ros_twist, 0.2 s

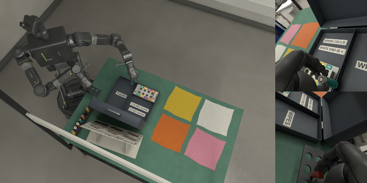R 306 201 912, 0 0 -100, 90 43 0, 13, tips 15 25 125, 21 52 126, 4 53 126, -12 47 122, -28 49 109. L 366 549 955, -1 -1 -100, -99 -16 1, 13, tips 15 -32 124, 24 -59 126, 6 -60 125, -10 -43 56, -22 -42 51. Base. Camera 1252 339 2564, -43 12 -90, 30 95 -1

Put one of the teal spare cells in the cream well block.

right_twist: {linear: {x: 0.047, y: 0.126, z: -0.063}, angular: {x: 0.01, y: 0.02, z: 0.07}}
right_gripper: {position: 0.000}
right_thumb: {thumb_x: 0.000, thumb_y: 0.000, thumb_z: 0.000}
right_index: {index_x: 0.000, index_y: 0.000, index_z: 0.000}
right_middle: {middle_x: 0.000, middle_y: 0.000, middle_z: 0.000}
right_ring: {ring_x: 0.000, ring_y: 0.000, ring_z: 0.000}
right_little: {little_x: 0.000, little_y: 0.000, little_z: 0.000}
left_twist: {linear: {x: 0.077, y: 0.137, z: -0.018}, angular: {x: 0.03, y: 0.00, z: -0.01}}
left_gripper: {position: 0.000}
left_thumb: {thumb_x: 0.000, thumb_y: 0.000, thumb_z: 0.000}
left_index: {index_x: 0.000, index_y: 0.000, index_z: 0.000}
left_middle: {middle_x: 0.000, middle_y: 0.000, middle_z: 0.000}
left_ring: {ring_x: 0.000, ring_y: 0.000, ring_z: 0.000}
left_little: {little_x: 0.000, little_y: 0.000, little_z: 0.000}
cmd_vel: {linear: {x: 0.000, y: 0.000}, angular: {z: 0.00}}
